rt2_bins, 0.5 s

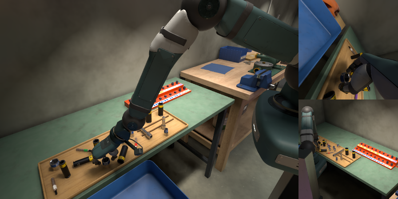R 607 272 45, 25 -21 -95, 63 77 0, 23, tips 15 20 124, 15 74 126, 6 44 74. Base. Camera 239 556 554, 44 -75 -49, -87 -49 -3

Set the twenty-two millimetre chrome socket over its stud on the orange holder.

0 128 128 128 128 128 128 223 128 135 128 128 123 128 128 128 128 128 128 128
